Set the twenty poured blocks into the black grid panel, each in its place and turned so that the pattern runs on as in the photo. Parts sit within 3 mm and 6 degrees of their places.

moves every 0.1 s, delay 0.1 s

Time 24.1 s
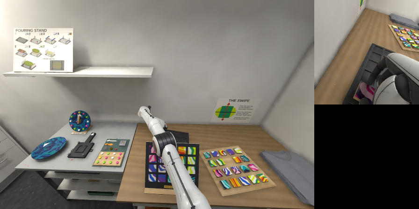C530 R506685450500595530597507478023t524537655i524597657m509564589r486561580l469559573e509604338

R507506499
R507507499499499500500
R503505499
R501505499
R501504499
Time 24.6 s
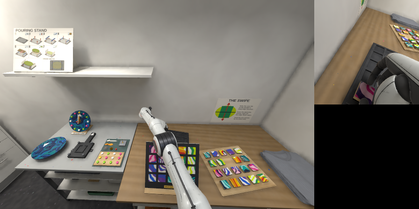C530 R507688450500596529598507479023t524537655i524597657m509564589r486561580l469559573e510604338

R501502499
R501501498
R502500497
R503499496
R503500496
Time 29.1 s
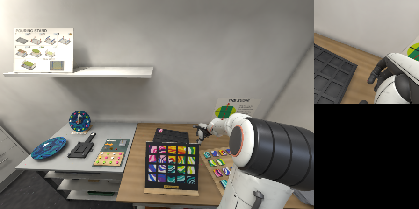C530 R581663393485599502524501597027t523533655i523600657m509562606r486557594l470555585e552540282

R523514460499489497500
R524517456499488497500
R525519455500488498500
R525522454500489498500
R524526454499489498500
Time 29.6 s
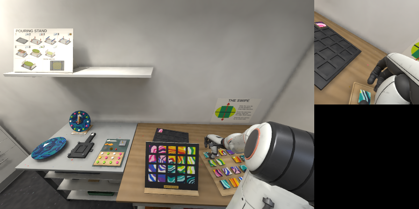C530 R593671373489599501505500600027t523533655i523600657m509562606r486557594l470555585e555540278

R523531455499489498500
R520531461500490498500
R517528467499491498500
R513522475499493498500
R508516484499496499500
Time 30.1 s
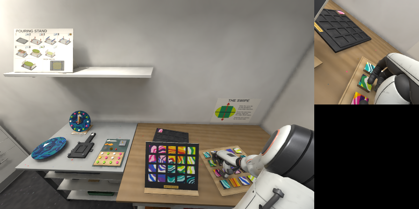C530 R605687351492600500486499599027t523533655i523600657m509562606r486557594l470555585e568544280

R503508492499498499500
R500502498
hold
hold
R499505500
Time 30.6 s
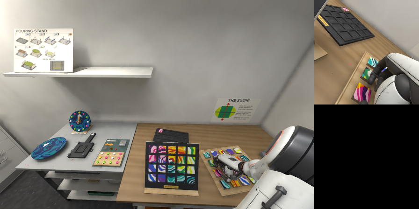C530 R606690349493600499485499599027t523533655i523600657m509562606r486557594l470555585e570544280

R498509501
R498510501
R499506500
R500503499
R500502499t501505500i501497500
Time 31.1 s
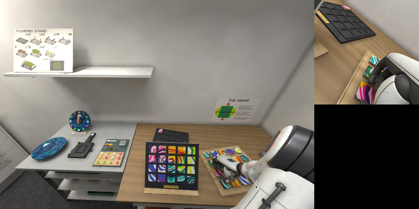C530 R605694350493600499484500599027t523533655i523600657m509562606r486557594l470555585e572546282

Rt501507500i501495500
Ri501495500
Rt500499499i500499499
Rt500502498i500496498m500500498r500501498l501500498
Rm500500496r500501496l501501497
R500499500t500504499m500499495r500500496l501500496
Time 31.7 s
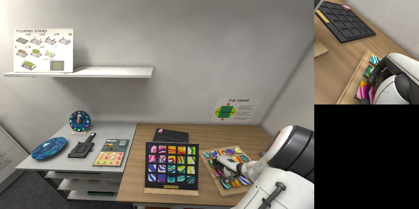C530 R605694350493600499485500599022t524536654i524597656m509562604r486557592l470556584e573546283

R500495500m500500495r500501496l500501497
R499489500l500501497
R497483505500501500500t501505499i501495499m500500497r499501497
R494478512500503501500m500500497r499501497l500500498
R490474523499506501500t501506498i501494498m500500497r500501497l500500498
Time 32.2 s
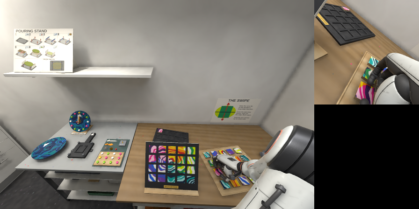C530 R604689352493600499486500599022t524536654i524597656m509562598r486558587l470557579e568544280

R486472532499508501500t500507498i501493498m500501497r500501497l500501497
R482469539500510501500
R480468543500511501500t500509498i501492497m500501497r500501498l501501498
R479471546500512502500
R479477545500512502500t501510497i502490496m500500497r500501497l500501498
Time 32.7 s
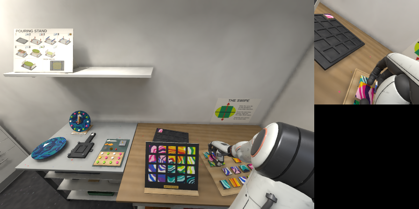C530 R597675368491600499501501600022t524536655i524597657m509563594r486559583l469558575e558541279

R479482543501512502500
R480484540501512502500m500500498r499501498l500501498
R481487535500511501500
R482490531501510501500
R482492528501510501500
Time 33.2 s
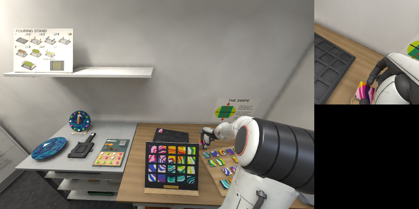C530 R586665391488599499523503597022t524536655i524597657m509563590r485561580l469560573e553541283

R483493526501511501500
R484495523501510501500
R484496520501510502500
R484497519501510501500
R483500517501511501500
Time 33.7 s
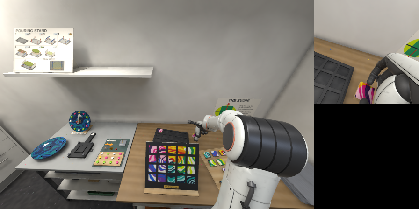C530 R577663405486599502541504591022t524536655i524597657m509563590r485561580l469560573e550542289

R483501516501511501500
R483501516500512501500
R482503515500513501500
R479505516501515501500
R478506516501516501500
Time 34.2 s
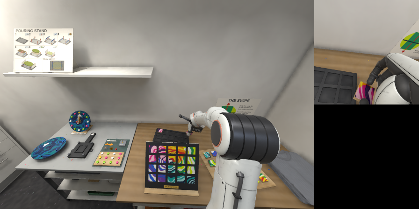C530 R567664416485599506562505579022t524536655i524597657m509563590r485561580l469560573e546545297

R475508517501518501500
R468513520501523501500
R460517524501529501500
R454520527501533502500
R454520527501533502500
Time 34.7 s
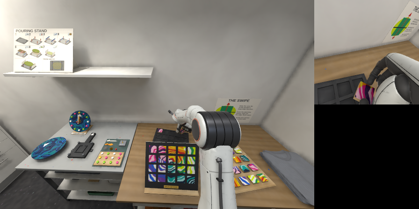C530 R550671428487598513589505545022t524536655i524597657m509563590r485561580l469560573e535556314

R458519525501529501500
R463516523501526501500
R467516522501523501500
R472516519501519501500
R477517516501516501500
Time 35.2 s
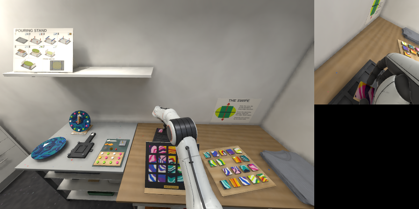C530 R529680441495598520600506495022t524536655i525597657m509563590r485561580l469560573e521582333

R483514513501512501500
R488510509501508501500
R495504505501504501500
R500501501
hold
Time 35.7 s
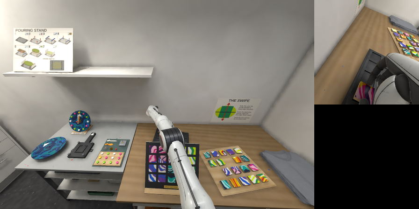C530 R522686447499598522597506477022t524536655i525597657m509563590r485561580l469560573e517598339

R501499499
R501499499501500501500
R501504498503500500500
R501507498504501499500
R500508498
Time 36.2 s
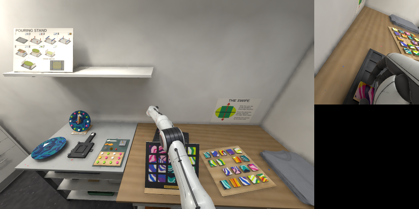C530 R522687447498597524597507477022t524536655i525597657m509563590r485561580l469560573e517596338

R501505498501500500500
R501503498
hold
R502500497
R503500495
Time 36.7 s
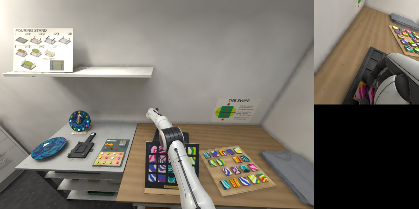C530 R522690447499597526597507477022t524536655i525597657m509563590r485561580l469560573e517595338

R503501497
R502501499t501508498i500493498m500501499
Rt500503499i500498499m500500499
Rt500499500i500501500m500499500
Rt500498500m500499501
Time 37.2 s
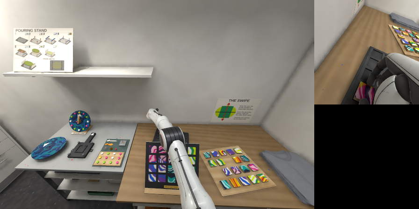C530 R523691446499597526597507477023t524536655i524597657m509564589r485561580l469560573e517594338

Rt500497500i500503500
Rt500497500i500503500
Rm500499506r500498505l500500503
R500499499m500498510r500499506l501497507
Ri499500500m500499510r500499504l502495506
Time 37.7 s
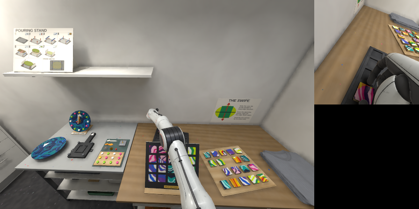C530 R523691446499597526597507477027t524533655i524600657m509562594r486559583l468559575e517594338

Rm500500508r501496505l501498506
R501498499r501497505l501499505
R501494499m499501503r500498504l500501504
R502489498r500500503l500500502
R506485494m500500501
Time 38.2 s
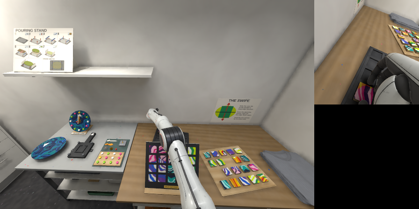C530 R523690446499597526597507477027t524532655i523600657m509562604r486556590l470556583e517594338

R512483490499499500500r500501502
R521485483498499500500l501500501
R530489476497499500500
R537492470497498500500r500501501
R540494467497498500500
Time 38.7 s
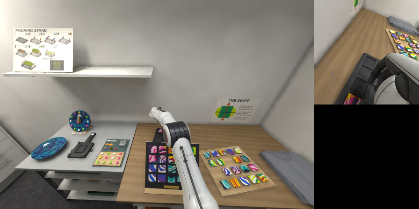C530 R533683437498597523598507479027t524532655i523600657m509562605r486557593l470556585e524577330

R542495464496498500500
R543495465496498500500
R543495466496498499500
R543495466496499499500
R542495466496499499500
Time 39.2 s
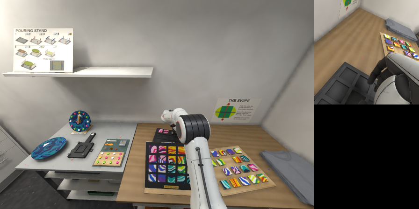C530 R556681418497598517598506483027t524532655i523600657m509562605r486557594l470556585e535561319

R543495466496498499500
R542496467496498499500
R542495467496498499500
R542495466496498499500
R541495466496499499500
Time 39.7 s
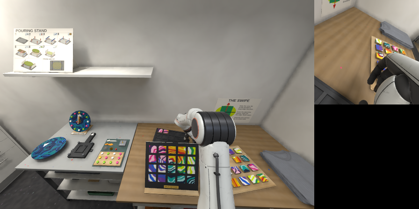C530 R577679402497599512599505487027t524532655i523600657m509562605r486557594l470556585e542553310

R541496464496498499500
R539497463496497499500
R538498461496497498500
R536498460497497498500
R534500457497496498500
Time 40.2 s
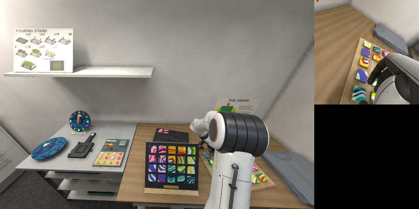C530 R599678382497600505600504492027t524532655i523600657m509562605r486557594l470556585e550547299

R531501456496496498500
R529503454496495498500
R526505453497495498500
R523511452497494498500
R521515452496494498500
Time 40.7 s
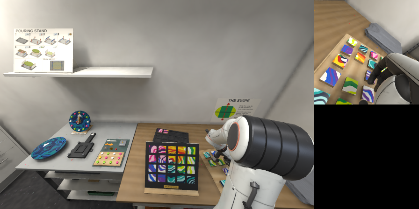C530 R615679358498600499600502501027t524532655i523600657m509562605r486557594l470556585e553542286

R518517457496495498500
R513517464498496498500
R509515474498497499500
R505510484
R502505493499499499500
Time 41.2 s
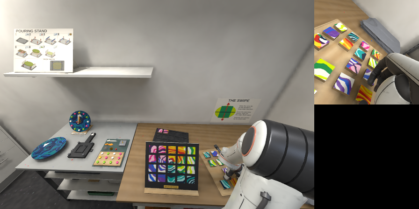C530 R624688337500600494599501511027t524532655i523600657m509562605r486557594l470556585e556541281

R500501498
hold
hold
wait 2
R501500500
hold
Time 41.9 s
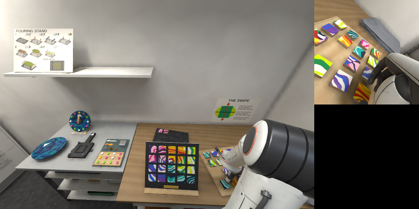C530 R625690335500600493599500512027t524532655i523600657m509562605r486557594l470556585e557541282

hold
hold
R499504500500501500500
R500509500
R500509499
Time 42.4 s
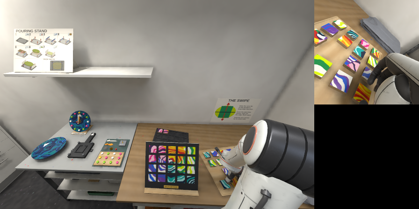C530 R625690335500600493599500511027t524532655i523600657m509562605r486557594l470556585e558541283

R500506499
R500504499500500499500
hold
R499500500
Rt499500500
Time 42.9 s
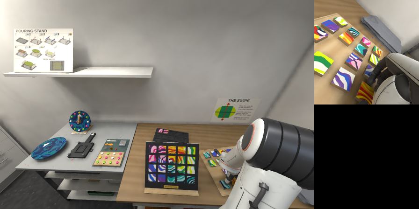C530 R625694335501600493599500511027t524533655i523600657m509562605r486557594l470556585e560543285

Rt501507500i501495500
Rt501507500
Ri501495500
Rt500501499i500498499l500500499
Rt500503498i500496498m500500497r499500497l500500497
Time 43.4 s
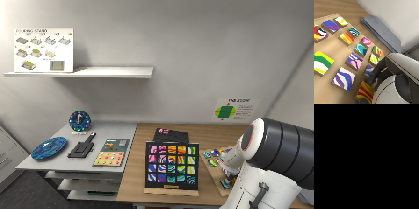C530 R625694335501600493599500511022t524536655i524597657m509562605r486557594l470556585e560543285

Rm500500496r499500496l500500496
R500497499t500505499i501496499m500500495r500500496l500500496
R500493499i501495498m500500496r500501496l501501497
R498488503500499500500t501506498i501494498m500500496r500501496l501501497
R495484509500497500500t501507498m500500496r500501496l500501497
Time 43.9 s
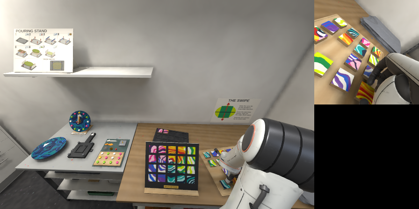C530 R625691335501600493599500511022t524536655i524596656m509562598r486558587l470557579e558542283

R491481518500495501500
R486481528499492501500t500508497i501492497m500501496r500501497l500501497
R481481538499489501500
R477482543500487501500t500509497i501491497m500501497r500501497l500501498
R476484547501486501500t501510497m500501497r499501497l500501498
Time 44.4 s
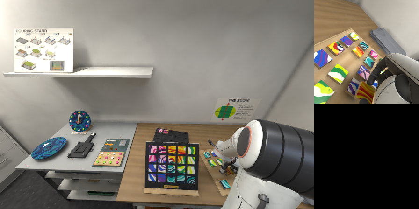C530 R618682349502600492597501525022t524536655i524596656m509563593r486559583l469558575e554540281

R476489547500486501500
R475493548500486502500i502490497m500501498r500502498l501500498
R474495547500486502500
R473496545501486502500
R471497545501485501500
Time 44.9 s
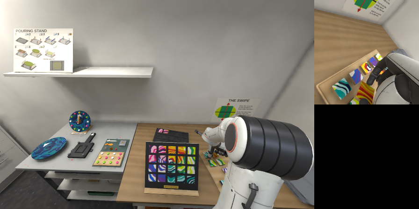C530 R604677375502600491587503549023t524536655i524596657m509564590r486561580l469559572e551542287

R469497544501485501500
R467498542501486501500
R465500541501487502500
R463502539500487502500
R462503538500486501500
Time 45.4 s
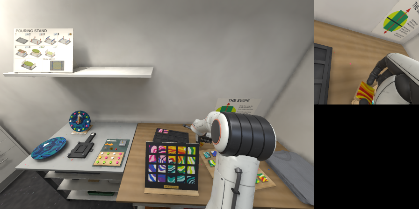C530 R586677398503600491571504570023t524536655i524596657m509564590r486561580l469559572e549546297

R461503536501487501500
R460504536501487501500
R460504535501487501500
R459504535501487501500
R460504535500487502500
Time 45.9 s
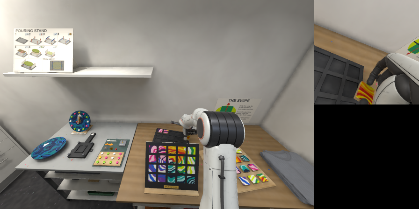C530 R562680420505599490549506587023t524536655i524596657m509564590r486561580l469559572e543554311

R461504536500487502500
R461504537501487501500
R464505535501488501500
R469509530501489501500
R478511523501492501500
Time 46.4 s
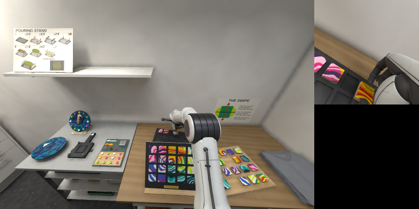C530 R543682437506599490530508595023t524536655i524596657m509564590r486561580l469559572e539562320

R486510515501495501500
R493505508501497501500
hold
R501500500
hold
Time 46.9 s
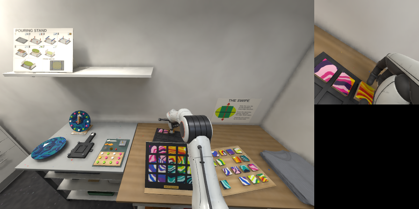C530 R537686443506599490522508597023t524536655i524596657m509564590r486561580l469559572e536568326

hold
hold
hold
R501498498
hold
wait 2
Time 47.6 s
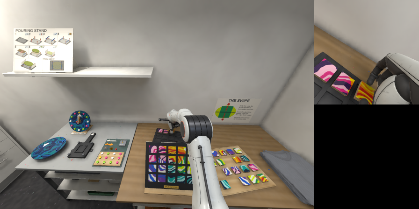C530 R537686443506599491523508597023t524536655i524596657m509564590r486561580l469559572e537568326

R501505498501500502500
R502509497502500503500
R502510497502500502500
R501506498
R500503499
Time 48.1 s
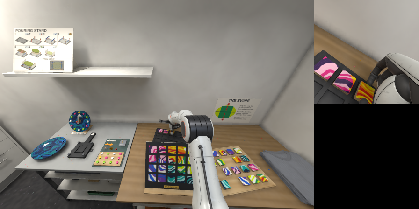C530 R538690443503600493522506597023t524536655i524596657m509564590r486561580l469559572e537569326

R500501500
R499500501
R498500502
R499500502
R500501500t501508497i501493497
